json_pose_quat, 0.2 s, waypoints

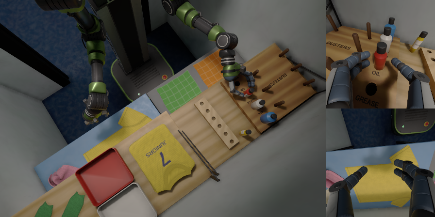R 320 -419 202, 0 0 -100, 0 100 0, 60, tips 0 -39 145, 12 38 146, -12 38 146. L 651 238 400, 88 21 -42, 23 -97 0, 47, tips 0 33 145, 12 -31 146, -12 -32 147. Base. Camera 664 -231 1376, -16 10 -98, 57 82 0
{"right": {"position": [0.320, -0.419, 0.202], "rotation": [0.002, 0.000, -1.000, 0.000], "gripper": 0.060, "thumb": [0.000, -0.039, 0.145], "index": [0.012, 0.038, 0.146], "middle": [-0.012, 0.038, 0.146]}, "left": {"position": [0.651, 0.238, 0.400], "rotation": [0.064, -0.836, -0.097, -0.536], "gripper": 0.047, "thumb": [0.000, 0.033, 0.145], "index": [0.012, -0.031, 0.146], "middle": [-0.012, -0.032, 0.147]}, "base": [0.000, 0.000, 0.000]}

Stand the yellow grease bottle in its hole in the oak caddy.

{"right": {"position": [0.321, -0.419, 0.202], "rotation": [0.000, -0.006, -1.000, 0.001], "gripper": 0.059, "index": [0.012, 0.037, 0.147], "middle": [-0.012, 0.037, 0.147]}, "left": {"position": [0.633, 0.199, 0.456], "index": [0.012, -0.032, 0.146]}}
